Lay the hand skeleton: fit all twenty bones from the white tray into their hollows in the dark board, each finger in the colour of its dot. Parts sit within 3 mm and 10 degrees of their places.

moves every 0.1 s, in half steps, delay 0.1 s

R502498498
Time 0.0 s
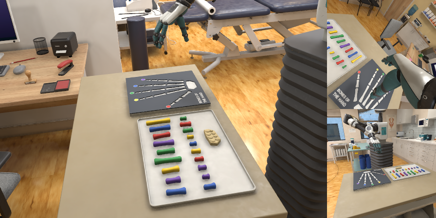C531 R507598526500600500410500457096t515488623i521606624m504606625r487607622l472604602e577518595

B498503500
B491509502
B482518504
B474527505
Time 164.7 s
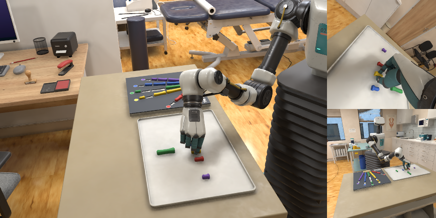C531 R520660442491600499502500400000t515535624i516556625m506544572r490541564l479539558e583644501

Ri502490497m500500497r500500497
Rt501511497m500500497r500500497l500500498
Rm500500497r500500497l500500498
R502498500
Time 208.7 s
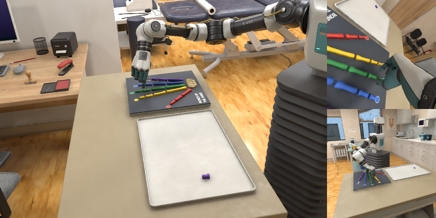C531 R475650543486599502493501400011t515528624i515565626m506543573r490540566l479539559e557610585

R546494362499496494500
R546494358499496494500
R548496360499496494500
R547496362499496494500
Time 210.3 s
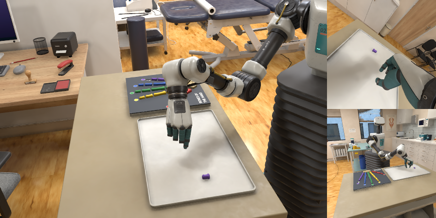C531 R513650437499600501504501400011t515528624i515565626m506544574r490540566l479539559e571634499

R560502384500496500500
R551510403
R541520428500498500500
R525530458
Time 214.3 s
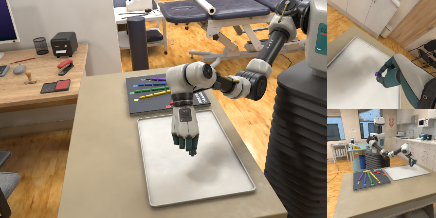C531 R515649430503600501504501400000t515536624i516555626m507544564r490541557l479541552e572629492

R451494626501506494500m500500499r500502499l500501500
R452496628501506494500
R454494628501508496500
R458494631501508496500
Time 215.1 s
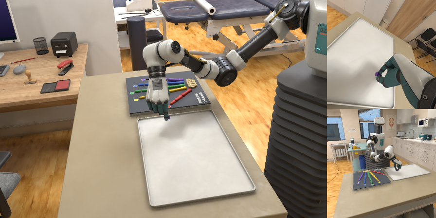C531 R496648480509600502495502400000t515536624i516555626m507545563r490543556l478542551e556632534

R470496631500508500500
R470496631500508500500
R472496633500508500500
R473496635500508502500
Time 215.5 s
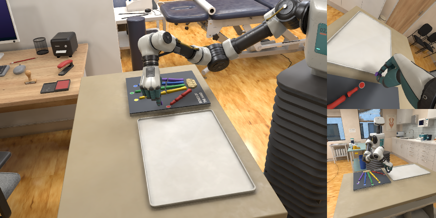C531 R489648505510600501489502401000t515536624i516555626m507545563r490543556l478542551e554626558

R475496638500508502500
R475498636499508504500
R478496634501510504500
R480498632501510506500
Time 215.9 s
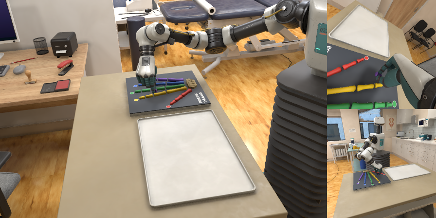C531 R483648534508600500483501401000t515536624i516555626m507545563r490543556l478542551e556612582

R480496632501508506500
R480498631501508508500
R483502623501508508500
R485506611501506508500
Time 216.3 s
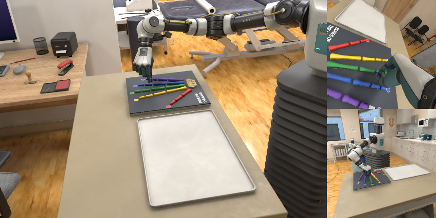C531 R479648557505600500478501402000t515536624i516555626m507545563r490543556l478542551e558604589

R492514586501504506500
R496522558501504506500
R501524531
R504520513
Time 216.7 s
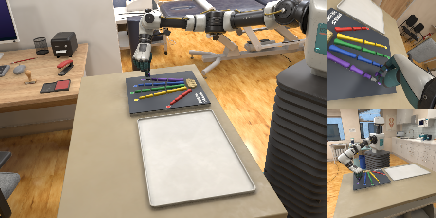C531 R476652574500600500475500403000t515536624i516555626m507545563r490543556l478542551e558601591

R504510499
R505502497502500500500
hold
R506494499
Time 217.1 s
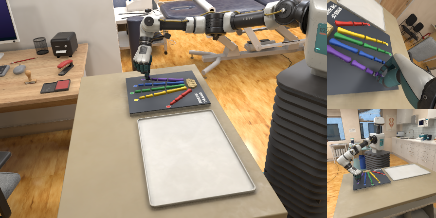C531 R475655576499600500474500403000t515536624i516555626m507545563r490543556l478542551e558602590

R506496499
hold
hold
R509496497
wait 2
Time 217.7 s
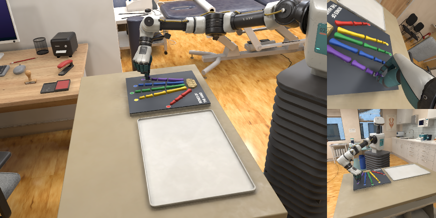C531 R475655576499600501474500403000t515536624i516555626m507545563r490543556l478542551e558602590

R506494499
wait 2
R506500499
R506504499
R506506499
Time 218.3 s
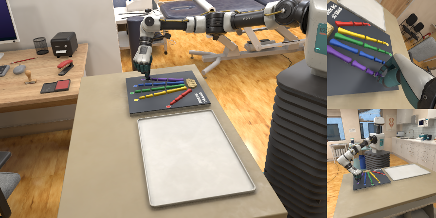C531 R476655576499600501474500403000t515536624i516555626m507545563r490543556l478542551e558602590

R506502499
Rt503512496
hold
hold
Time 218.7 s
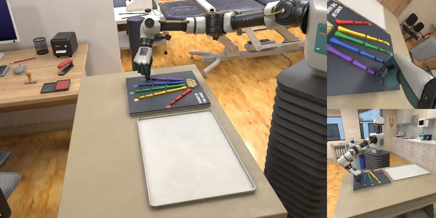C531 R476656576500600501474500403000t516536624i516555626m507545563r490543556l478542551e558602590

Rt501506498i501494498
Rt499500500i500499500
Rt499498500i500502500
Rt499496500i499504500
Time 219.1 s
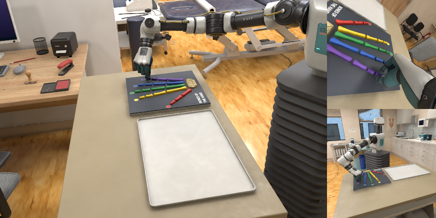C531 R476656576499600501474500403000t516535624i516556626m507545563r490543556l478542551e558602590

Rt500492500i499511499m500500502r500499502l500499501
Rt500493500m500497504r500496504l500500503
Rt499497500i499506500m500499507r500499505l500499503
Rt500501500m500500504r500499503l501498506
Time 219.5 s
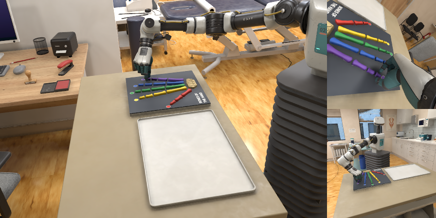C531 R476656576499600501474500403011t516528625i516565625m507544565r490542558l478541552e558602590

R504490499i500499500m500500503r500501504
R506480499t500501500m500500502l500500503
R506468499r500500503l500500502
R506462501m500500502r500500502
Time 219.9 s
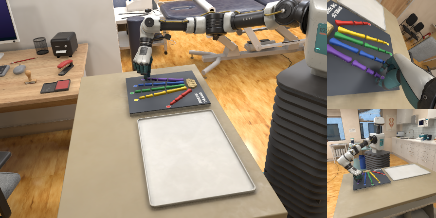C531 R476655576499600501474500403011t515528625i515566626m507543570r490541563l478540558e558602590

R506466499m500500502
R506478499m500500502r500499501
Rm499500502r500499501
Rr500499501
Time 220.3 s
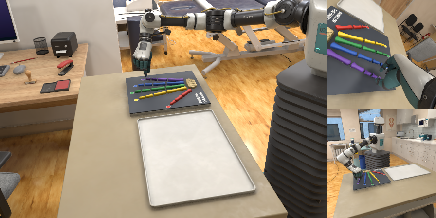C531 R476650576499600501474501403011t515528625i515566626m507543572r490541565l478539559e559599592

Rm500501502
R504494499t500494500i500505500
R503476494500502500500t500482500i500517500
R500456486t500482500i500517500
R497434471
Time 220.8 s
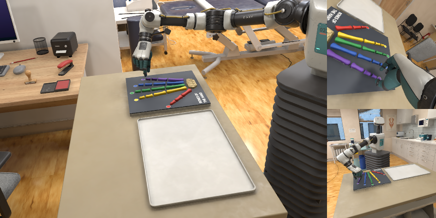C531 R475649576500600501474500403021t515522625i515572626m507544574r490540566l478539559e558599592

R490428454498500500500
R478442423
R470466400
R470484388
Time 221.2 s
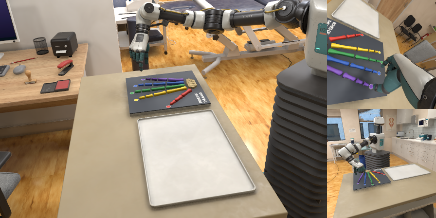C531 R473637568500600500473500404039t515509625i515584626m507544574r490540566l478539559e555599587

R474490398
R483494420
R490496439
R497496467
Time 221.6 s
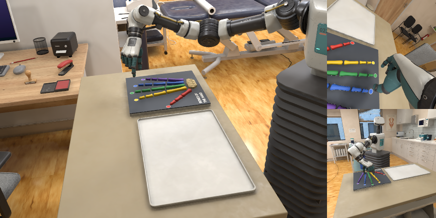C531 R467636548500600500474500404039t515509625i515584626m507544574r490540566l478539559e548606571

hold
hold
R504498501
hold
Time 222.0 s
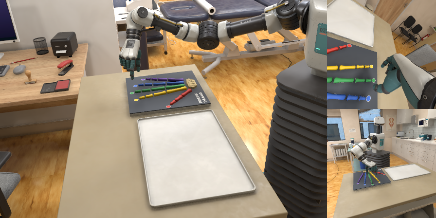C531 R466636544500600500473500404039t515509625i515584626m507544574r490540566l478539559e546607567

hold
hold
hold
hold
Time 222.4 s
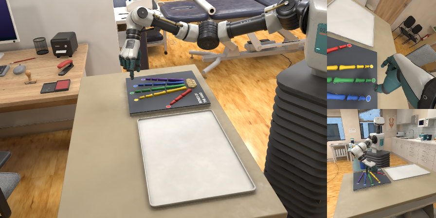C531 R466636544500600500473500404039t515509625i515584626m507544574r490540566l478539559e546607567

hold
hold
hold
hold
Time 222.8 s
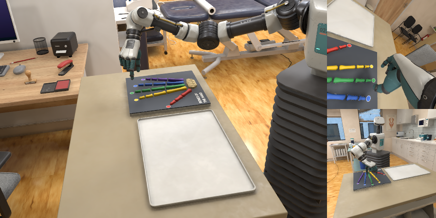C531 R466636544500600500473500404039t515509625i515584626m507544574r490540566l478539559e546607567

done
